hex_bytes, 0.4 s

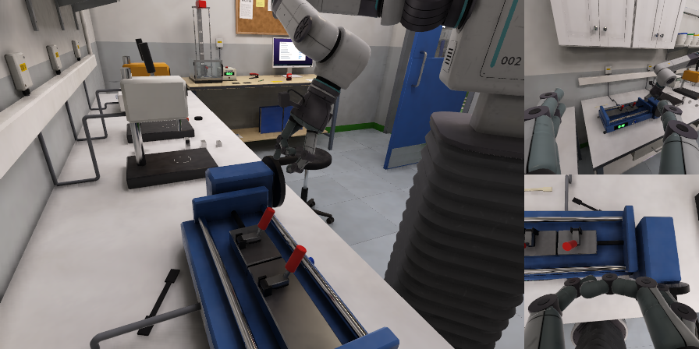R 54 245 557, -42 90 -9, -38 -9 92, 27, tips 0 -29 139, 12 -21 106, -12 51 147. L 552 -34 256, -100 7 0, 0 4 100, 126, tips 0 75 145, 12 -74 147, -12 -74 147. Camera 1316, 1 44 90, 100 -3 0

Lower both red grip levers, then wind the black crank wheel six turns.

579B1670F7598817B4CA28008008008008008008008008007FE7FC8027FF800800000800800800800800800800800800
